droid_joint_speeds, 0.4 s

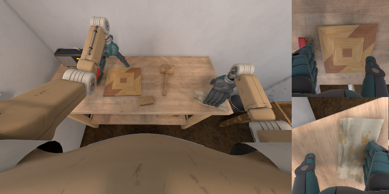R joints 14 41 78 -142 89 13, 485 -519 913, 8 -3 -100, -96 28 -8, 156, tips 0 -96 180, 43 93 183, 14 93 183, -14 93 183, -43 93 183. L joints 50 13 59 15 -107 98, 653 241 1036, 0 0 -100, 0 -100 0, 156, tips 0 97 180, 43 -93 183, 14 -93 183, -14 -93 183, -43 -93 183. Torso joints 691. Camera 86 -2 1571, 48 1 -88, 1 -100 0

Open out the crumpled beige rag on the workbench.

[-0.06, 0.00, 0.09, 0.06, 0.01, -0.63, 0.00, 0.000, 0.000, 0.000, 0.000, 0.000, 0.000, 0.000, 0.000, 0.000, 0.000, 0.000, 0.000, 0.000, 0.000, 0.000, 0.00, 0.00, 0.00, 0.00, 0.00, 0.00, 0.00, 0.000, 0.000, 0.000, 0.000, 0.000, 0.000, 0.000, 0.000, 0.000, 0.000, 0.000, 0.000, 0.000, 0.000, 0.000, 0.000]
